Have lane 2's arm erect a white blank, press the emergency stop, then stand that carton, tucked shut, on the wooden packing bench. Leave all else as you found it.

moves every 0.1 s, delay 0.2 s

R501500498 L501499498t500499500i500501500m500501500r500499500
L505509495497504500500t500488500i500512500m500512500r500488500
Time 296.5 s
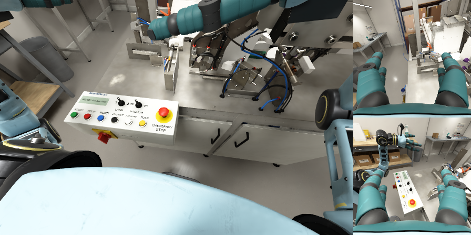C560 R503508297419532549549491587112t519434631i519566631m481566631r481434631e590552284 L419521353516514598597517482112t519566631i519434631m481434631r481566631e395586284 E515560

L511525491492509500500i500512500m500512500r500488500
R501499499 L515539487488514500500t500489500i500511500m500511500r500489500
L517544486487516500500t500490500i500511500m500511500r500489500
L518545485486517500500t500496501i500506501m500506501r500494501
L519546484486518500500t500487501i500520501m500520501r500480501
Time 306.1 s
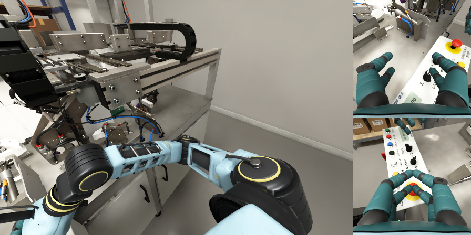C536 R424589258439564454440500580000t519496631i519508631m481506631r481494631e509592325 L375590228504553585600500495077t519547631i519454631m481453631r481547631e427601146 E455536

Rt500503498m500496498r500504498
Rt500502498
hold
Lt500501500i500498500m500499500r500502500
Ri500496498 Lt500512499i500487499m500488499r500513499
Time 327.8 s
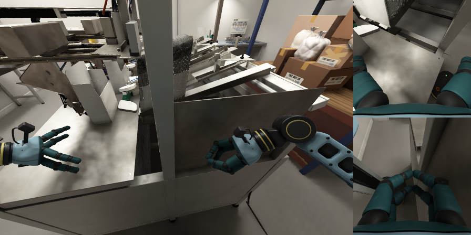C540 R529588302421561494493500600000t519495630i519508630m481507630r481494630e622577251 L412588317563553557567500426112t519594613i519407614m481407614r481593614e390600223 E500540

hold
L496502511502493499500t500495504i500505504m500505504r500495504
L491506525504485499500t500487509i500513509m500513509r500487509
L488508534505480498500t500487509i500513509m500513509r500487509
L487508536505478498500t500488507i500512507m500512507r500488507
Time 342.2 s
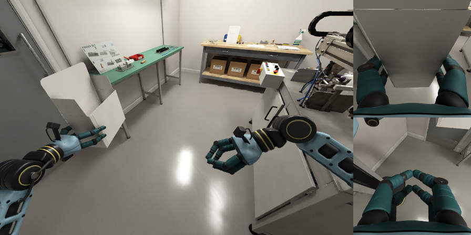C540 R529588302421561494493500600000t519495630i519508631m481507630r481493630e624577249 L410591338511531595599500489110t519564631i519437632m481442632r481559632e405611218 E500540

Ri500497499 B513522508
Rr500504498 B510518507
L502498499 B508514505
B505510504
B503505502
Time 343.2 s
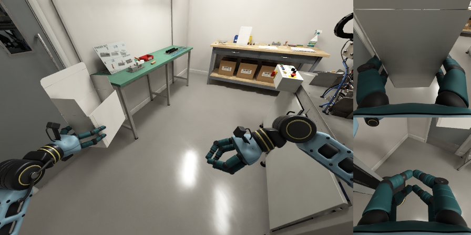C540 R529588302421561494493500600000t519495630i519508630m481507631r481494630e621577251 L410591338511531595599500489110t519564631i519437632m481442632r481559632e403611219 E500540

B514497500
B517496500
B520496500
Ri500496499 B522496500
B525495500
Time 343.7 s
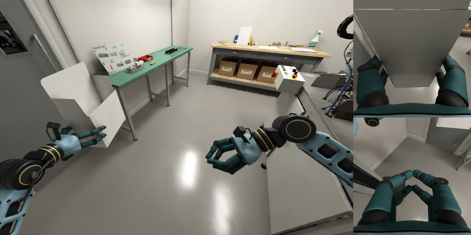C540 R529588302421561494493500600000t519495630i519508630m481506631r481493630e621577251 L410591338511531595599500489110t519564631i519437632m481442632r481559632e403611218 E500540

B528494501
B531493501
Rm500497498 B534493500
B536493500
B538492500
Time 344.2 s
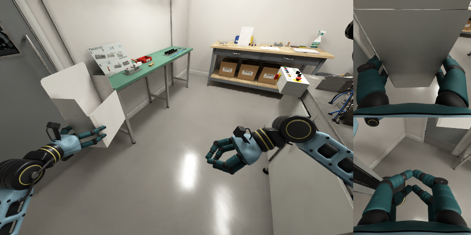C540 R529588302421561494493500600000t519495630i519508631m481506631r481493630e621577250 L410591338511531595599500489110t519564631i519437632m481442632r481559632e403611217 E500540

Rm500497499 B541492500
B543491500
B545491501
B548490501
B550490500
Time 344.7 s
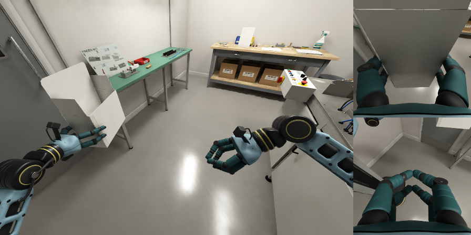C540 R529588302421561494493500600000t519495630i519508631m481507630r481493630e621577249 L410591338511531595599500489110t519564631i519437632m481442632r481559632e403611217 E500540

B552489500
B553489500
B555489501
B557488501
B559488501
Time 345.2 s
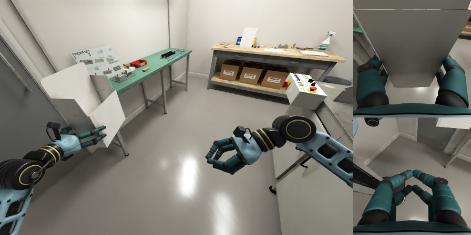C540 R529588302421561494493500600000t519495630i519508631m481507630r481493630e621577248 L410591338511531595599500489110t519564631i519437632m481442632r481559632e402611216 E500540

B561488500
B562487500
B563487500
B564487501
B565487501
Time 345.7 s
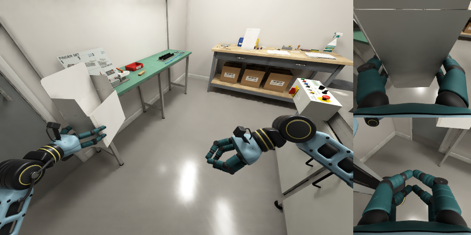C540 R529588302421561494493500600000t519495630i519508631m481507630r481493630e621577248 L410591338511531595599500489110t519564631i519437632m481442632r481559632e403611215 E500540

B566486501
B567486500
B568486500
B569486501
B569486501
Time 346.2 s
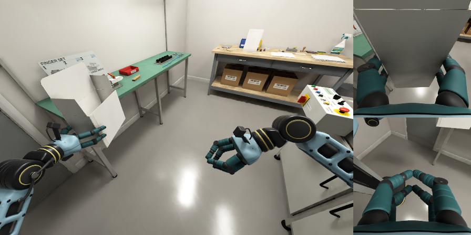C540 R529588302421561494493500600000t519495630i519508631m481507630r481493630e621577248 L410591338511531595599500489110t519564631i519437632m481442632r481559632e402611215 E500540

B569486500
B569486500
Ri500497498 B570486501
B570486501
B569485501
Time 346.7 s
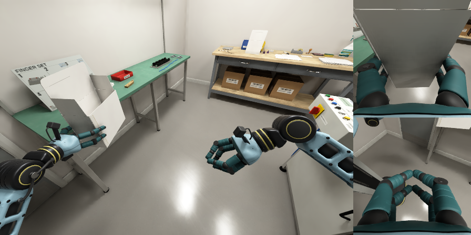C540 R529588302421561494493500600000t519495630i519508631m481507630r481493630e621577247 L410591338511531595599500489110t519564631i519437632m481442632r481559632e402611215 E500540

B569485500
Rr500504499 B569486500
Lt500494502i500509503m500521503r500478503 B568486501
B567486501
B567487501
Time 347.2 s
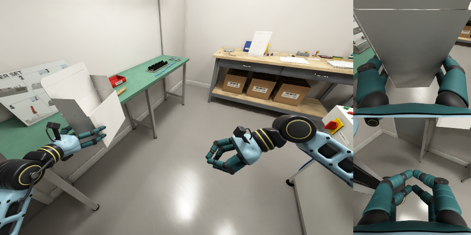C540 R529588302421561494493500600000t519495630i519508630m481507630r481493630e620577247 L410591338511531595599500489110t519564631i519437632m481442632r481559632e402611215 E500540

B566487500
B565487500
B564487500
B563487501
B561487501
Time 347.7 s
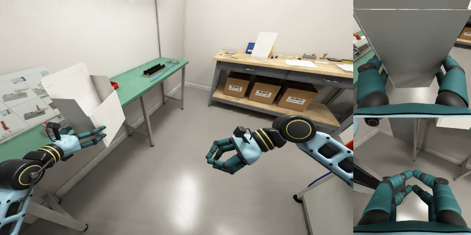C540 R529588302421561494493500600000t519495630i519508630m481507631r481494630e621577248 L410591338511531595599500489111t519564632i519437632m481442632r481559632e402611215 E500540

B559488501
B558488500
B557488500
B555489501
B553489501
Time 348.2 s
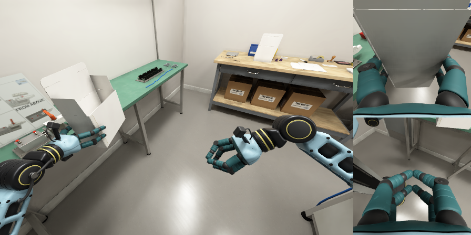C540 R529588302421561494493500600000t519495630i519508630m481507631r481494630e621577248 L410591338511531595599500489111t519564632i519437632m481442632r481559632e403611216 E500540

B551489500
B549490500
B547491500
B544491501
B542491501
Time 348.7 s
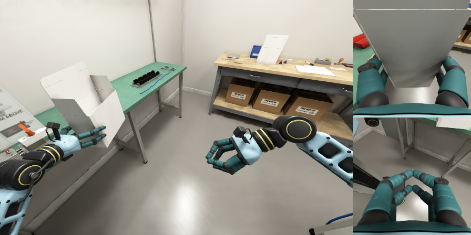C540 R529588302421561494493500600000t519495630i519508630m481507631r481494630e621577248 L410591338511531595599500489111t519564632i519437632m481442632r481559632e402611216 E500540

B540492500
B537492500
B535493500
B533494500
B530494500
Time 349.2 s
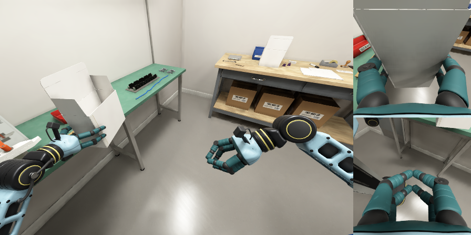C540 R529588302421561494493500600000t519495630i519508630m481507631r481494630e621577249 L410591338511531595599500489111t519564632i519437632m481442632r481559632e403611216 E500540

B527494501
B524495500
B521496500
B518496500
B516496500
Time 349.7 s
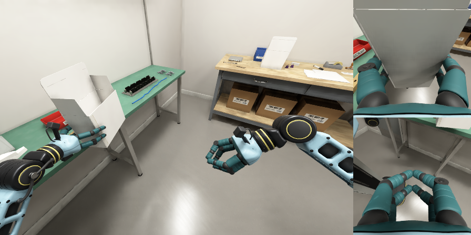C540 R529588302421561494493500600000t519495630i519508630m481507631r481494630e621577250 L410591338511531595599500489111t519564632i519437632m481442632r481559632e403611217 E500540

B513497500
Ri500496499 B510498500
B507499500
B504499500
hold
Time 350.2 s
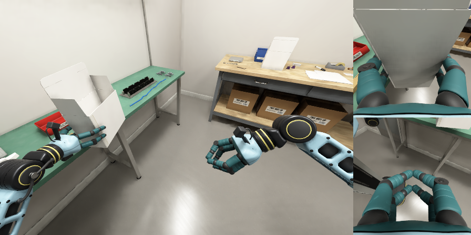C540 R529588302421561494493500600000t519495630i519508630m481507631r481494630e621577250 L410591338511531595599500489111t519564632i519437632m481442632r481559632e403611218 E500540

B503498500
B507496499
B511493497
B514490496
B519487495
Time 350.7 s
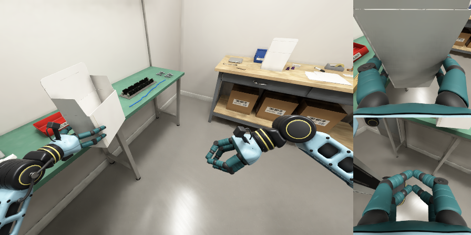C540 R529588302421561494493500600000t519495630i519508630m481507631r481494630e621577252 L410591338511531595599500489111t519564632i519437632m481442632r481559632e403611219 E500540

B523485494
B526482493
B530480492
B534477491
B537475490
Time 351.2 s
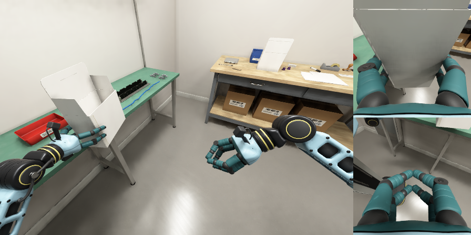C540 R529588302421561494493500600000t519495630i519508630m481507631r481494630e621577250 L410591338511531595599500489111t519564632i519437632m481442632r481559632e402611217 E500540

B540472490
B543470489
B546468488
B549467487
B551465486
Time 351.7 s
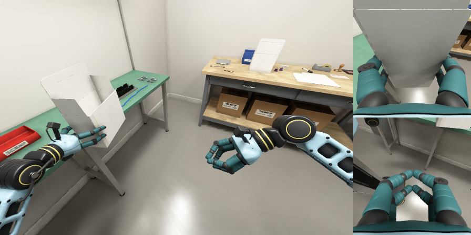C540 R529588302421561494493500600000t519495630i519508630m481507631r481494630e620577250 L410591338511531595599500489111t519564632i519437632m481442632r481559632e402611216 E500540

B553463486
B555462486
B557461485
B559460484
B560459484
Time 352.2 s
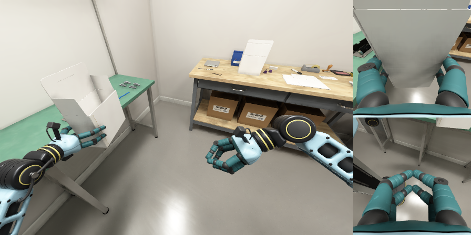C540 R529588302421561494493500600000t519495630i519508630m481507631r481494630e619577249 L410591338511531595599500489111t519564632i519437632m481442632r481559632e401611215 E500540

B561458484
Rr500503498 B562457484
B562457484
B562457484
Ri500497499r500503499 B562457484
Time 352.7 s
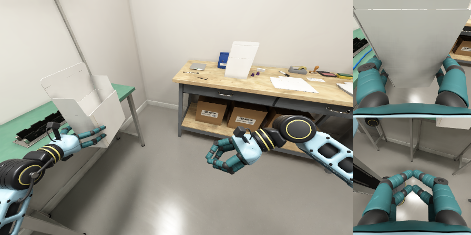C540 R529588302421561494493500600000t519495630i519508630m481507631r481494630e619577249 L410591338511531595599500489111t519564632i519437632m481442632r481559632e401611215 E500540

B562457484
B561458484
B560458484
B559459484
B557460484
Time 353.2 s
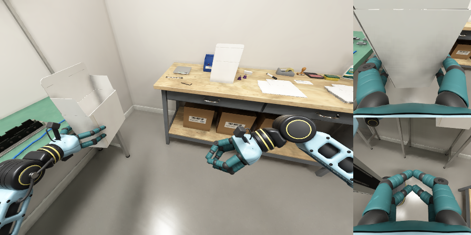C540 R529588302421561494493500600000t519495630i519508631m481507630r481493630e619577248 L410591338511531595599500489111t519564632i519437632m481442632r481559632e401611215 E500540

B556462485
B554463486
B552464487
B550466487
B547468487
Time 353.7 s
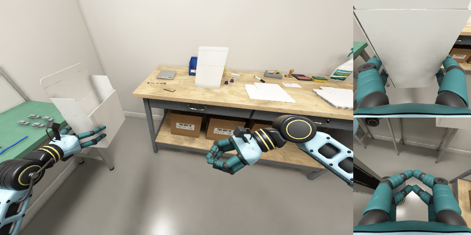C540 R529588302421561494493500600000t519495630i519508631m481507630r481493630e619577249 L410591338511531595599500489111t519564632i519437632m481442632r481559632e401611215 E500540

B544470488
B541472490
B538474490
B535476491
B531479492
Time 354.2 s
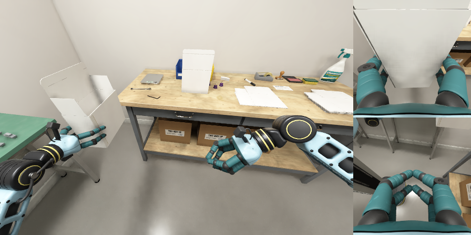C540 R529588302421561494493500600000t519495630i519508631m481507630r481493630e620577249 L410591338511531595599500489111t519564632i519437632m481442632r481559632e402611216 E500540

B527481493
B524484494
B520486495
B516489495
Rr500504498 B512492496
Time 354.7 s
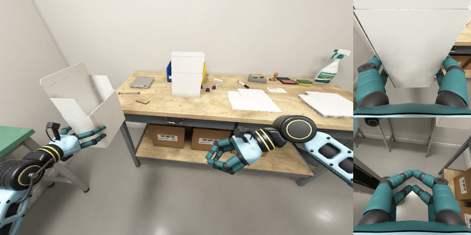C540 R529588302421561494493500600000t519495630i519508631m481507630r481493630e620577250 L410591338511531595599500489111t519564632i519437632m481442632r481559632e402611217 E500540

Rm500496498 B508495498
hold
Rr500504499
Rm500496499
hold
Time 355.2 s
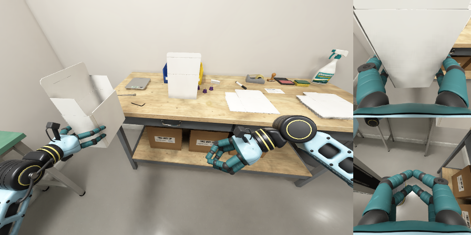C540 R529588302421561494493500600000t519495630i519508631m481506630r481494630e621577251 L410591338511531595599500489111t519564632i519437632m481442632r481559632e403611218 E500540

hold
hold
R500498499 L500498499
R500494498e500494500 L500493498e500494500
R500488498e500488500 L500488498e500488500
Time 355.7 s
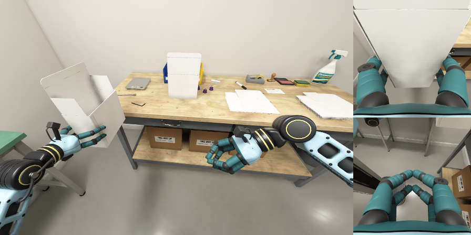C540 R529588302421561494493500600000t519495630i519508631m481506631r481493631e621577251 L410591338511531595599500489111t519564632i519437632m481442632r481559632e403611219 E500540

R500482499e500482500 L500482499e500482500
R500477499e500479501 L500477499e500479501
R500472499e499477502 L500472499e499476503
R500471499m500497498e499476502 L500470499e498475503
R500473499e500476501 L500472499e499475502
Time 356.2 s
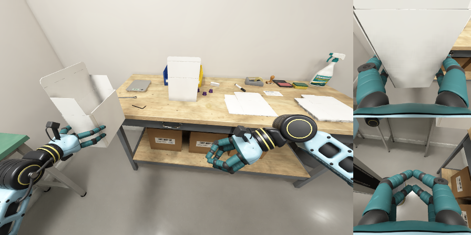C540 R529588302421561494493500600000t519495630i519508631m481506631r481493631e621578251 L410590338511531595599500489111t519564632i519437632m481442632r481559632e403612219 E500540

R500475499r500503498e500476500 L500474499e500476501
R500475499e500476500 L500475499e500476500
R500475499e500476500 L500474499e500476501
R500476499e500476500 L500475499e500476500
R500475499e500476500 L500475499e500476500
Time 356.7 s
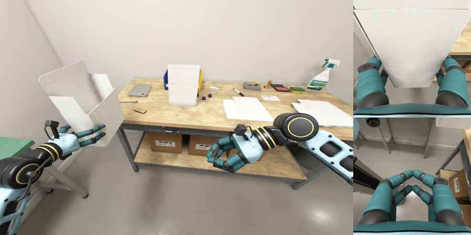C540 R529587302421561494493500600000t519495630i519508631m481507630r481493630e621578252 L410589338511531595599500489111t519564632i519437632m481442632r481559632e402612220 E500540

R501475499e500476500 L500476498e500476500
R501476498i500496498e500477500 L500476498e500477500
R500477498e500478500 L500477498e500477500
R500478498e499478500 L500477499e501477500
R500477499e499477500 L500476499e501476500
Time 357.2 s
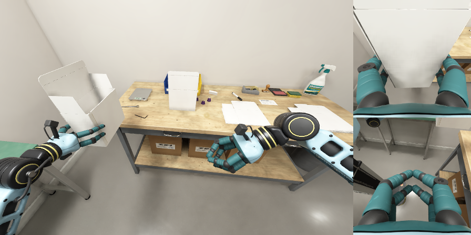C540 R529586302421561494493500600000t519495630i519508630m481507630r481493630e621578252 L410589338511531595599500489111t519564632i519437632m481442632r481559632e402611220 E500540

R500475499e500476500 L500475499e501475501
R500475499e500475501 L500474499e500475500
R500475499e500475500 L500475499e500475500
R500476499i500497499e500475500 L500475499e500475500
R500474499e500476500 L500474499e500475500
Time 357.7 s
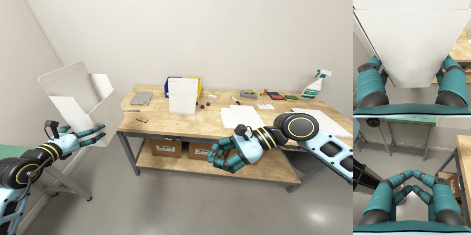C540 R529587302421561494493500600000t519495630i519508630m481507630r481493630e621578252 L410589338511531595599500489111t519564632i519437632m481442632r481559632e402612220 E500540

R500474498e500475500 L500474498e501475500
R500474498e500475500 L500474498e501475500
R500477498e500475499 L501477498e501476499
R500481499e500477499 L501480499e502477498
R500487499e500482498 L500486499e502482498
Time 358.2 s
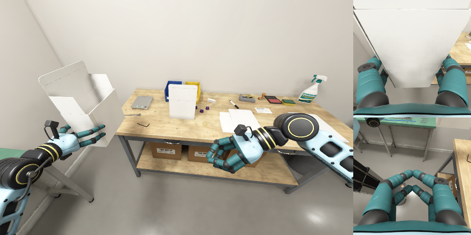C540 R529587302421561494493500600000t519495630i519508630m481507630r481493630e621578252 L410589338511531595599500489111t519564632i519437632m481442632r481559632e402612219 E500540

R500492499 L500492499e502489499
hold
hold
hold
R506502511500506500500t500499501i500499500m500499500r500501500 L520509499500504500500
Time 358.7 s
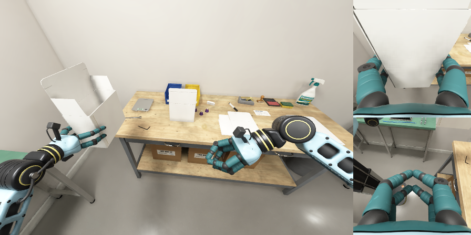C540 R529589302421561494493500600000t519495630i519508630m481507630r481493630e621577251 L410591338511531595599500489111t519564632i519437632m481442632r481559632e403611219 E500540

R512506522500512500500t500479506i500519506m500519506r500481506 L540519499500508500500
R517508531500516499500t500452505i500546505m500544505r500454505 L555526499501510500500
R518509532500517499500t500445499i500556499m500555500r500443499 L559527500501511500500
R517509533500517499500t500458494i500543495m500544495 L559527500500511500500
R516509533500518499500 L558528500500512500500
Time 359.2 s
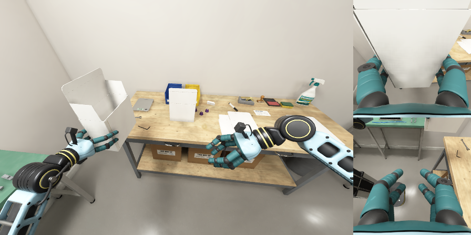C540 R533591311421562505506500600055t519463637i519534637m481532637r481467637e622576250 L424598338519531593598501480111t519564632i519437632m481442632r481559632e406612218 E500540

R516508533500518499500t500493498m500511497 L557528500500512500500
R516508533500518499500 L557528500500512499500
R516508533501517499500r500499500 L558528499500512499500
R516509533501518499500t500501500i500499500 L558528499500512500500e518510510
R516509533500518499500i500499500 L558529499500511500500e518510511
